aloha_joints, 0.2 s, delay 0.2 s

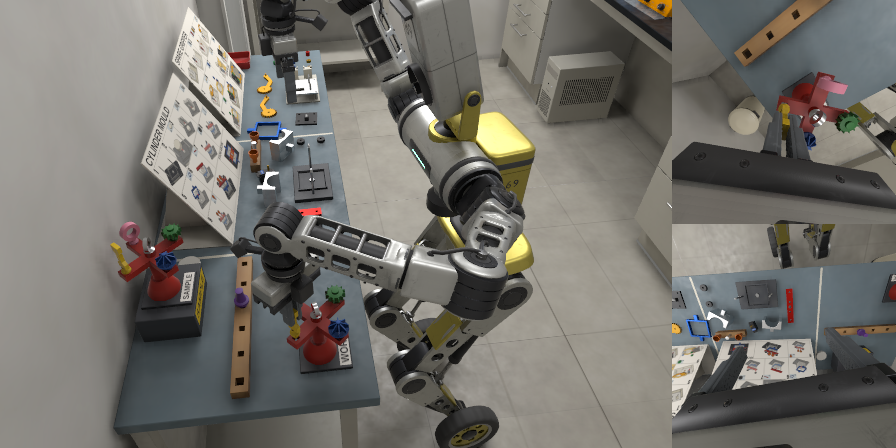R joints 161 30 -126 84 -34 105 -138, 360 -181 362, 0 0 -100, 0 100 0, 110. L joints 124 52 -110 88 -70 98 -21, 464 300 177, 0 0 -100, -83 -56 0, 8. Torso joints 337. Base. Camera 511 887 915, -17 -72 -67, -96 26 -4
[2.167, 0.906, -1.914, 1.541, -1.216, 1.714, -0.374, 0.07, 2.805, 0.517, -2.205, 1.465, -0.599, 1.839, -2.410, 1.00, 0.337, 0.000, 0.000, 0.000]

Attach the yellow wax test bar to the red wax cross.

[2.142, 0.920, -1.920, 1.567, -1.233, 1.683, -0.365, 0.00, 2.804, 0.518, -2.205, 1.465, -0.599, 1.839, -2.410, 1.00, 0.337, 0.000, 0.000, 0.000]
